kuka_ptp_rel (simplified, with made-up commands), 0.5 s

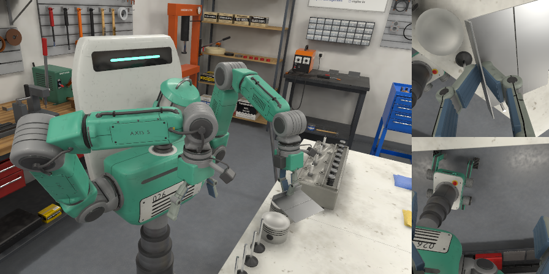R joints 157 29 57 93 -35 -96 50, 397 -201 292, 0 0 -100, 0 -100 0, 116. L joints 170 -4 19 95 -3 -64 94, 470 144 224, 18 -1 -98, 95 -27 18, 3. Torso joints 218. Base. Camera 821 -656 745, -61 69 -40, 73 68 7

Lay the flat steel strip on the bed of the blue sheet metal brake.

R: PTP_REL {A1 -0.04, A2 -0.03, A3 -0.01, A4 -0.14, A5 0.00, A6 -0.07, A7 -0.08}
L: PTP_REL {A1 -0.43, A2 5.91, A3 11.85, A4 1.89, A5 -11.43, A6 -1.49, A7 27.41}
L: GRIP(0.0)
